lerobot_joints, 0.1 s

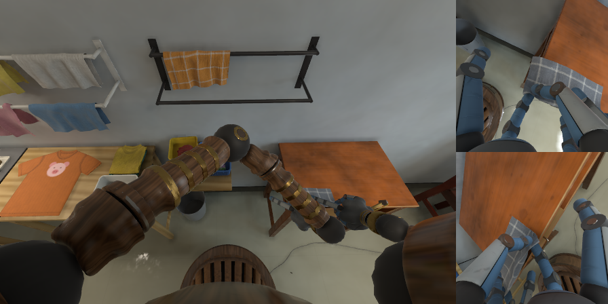R joints 107 87 -145 126 8 -30 -93, 384 -520 22, 53 1 -85, -80 33 -50, 0, tips 0 -12 179, 116 0 177, 1 7 178, -126 0 173. L joints -31 73 -117 88 -133 86 115, 383 -322 21, 53 1 -85, 80 -33 50, 0, tips 0 12 178, 116 0 177, -1 -7 177, -116 0 177. Torso joints 405. Base. Head 0 54. Camera 106 -6 859, 58 0 -82, 0 -100 0
{"right_j1.pos": 106.8, "right_j2.pos": 87.4, "right_j3.pos": -145.3, "right_j4.pos": 126.4, "right_j5.pos": 7.9, "right_j6.pos": -29.9, "right_j7.pos": -92.9, "right_grip.pos": 0, "right_thumb_x.pos": 0.0, "right_thumb_y.pos": -12.4, "right_thumb_z.pos": 178.6, "right_index_x.pos": 115.8, "right_index_y.pos": 0.0, "right_index_z.pos": 176.7, "right_middle_x.pos": 0.7, "right_middle_y.pos": 6.8, "right_middle_z.pos": 178.2, "right_ring_x.pos": -126.1, "right_ring_y.pos": 0.0, "right_ring_z.pos": 173.0, "left_j1.pos": -31.2, "left_j2.pos": 73.2, "left_j3.pos": -117.0, "left_j4.pos": 88.4, "left_j5.pos": -132.7, "left_j6.pos": 85.9, "left_j7.pos": 115.4, "left_grip.pos": 0, "left_thumb_x.pos": 0.0, "left_thumb_y.pos": 11.5, "left_thumb_z.pos": 177.8, "left_index_x.pos": 116.1, "left_index_y.pos": 0.0, "left_index_z.pos": 177.1, "left_middle_x.pos": -1.0, "left_middle_y.pos": -7.4, "left_middle_z.pos": 176.6, "left_ring_x.pos": -115.6, "left_ring_y.pos": 0.0, "left_ring_z.pos": 177.0, "t1.pos": 404.8, "forward.pos": 0.0, "left.pos": 0.0, "turn_left.pos": 0.0, "pan.pos": -0.1, "tilt.pos": 54.5}

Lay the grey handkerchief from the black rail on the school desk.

{"right_j1.pos": 106.8, "right_j2.pos": 87.4, "right_j3.pos": -145.3, "right_j4.pos": 126.4, "right_j5.pos": 7.9, "right_j6.pos": -29.9, "right_j7.pos": -92.9, "right_grip.pos": 2, "right_thumb_x.pos": 0.0, "right_thumb_y.pos": -20.9, "right_thumb_z.pos": 177.6, "right_index_x.pos": 128.3, "right_index_y.pos": 0.0, "right_index_z.pos": 170.7, "right_middle_x.pos": -0.3, "right_middle_y.pos": 15.3, "right_middle_z.pos": 176.7, "right_ring_x.pos": -135.6, "right_ring_y.pos": 0.0, "right_ring_z.pos": 166.0, "left_j1.pos": -31.1, "left_j2.pos": 73.2, "left_j3.pos": -117.0, "left_j4.pos": 88.4, "left_j5.pos": -132.7, "left_j6.pos": 85.9, "left_j7.pos": 115.4, "left_grip.pos": 3, "left_thumb_x.pos": 0.0, "left_thumb_y.pos": 20.0, "left_thumb_z.pos": 177.3, "left_index_x.pos": 128.1, "left_index_y.pos": 0.0, "left_index_z.pos": 170.6, "left_middle_x.pos": 0.0, "left_middle_y.pos": -16.4, "left_middle_z.pos": 176.6, "left_ring_x.pos": -128.1, "left_ring_y.pos": 0.0, "left_ring_z.pos": 170.5, "t1.pos": 404.8, "forward.pos": 0.0, "left.pos": 0.0, "turn_left.pos": 0.0, "pan.pos": -0.1, "tilt.pos": 54.5}
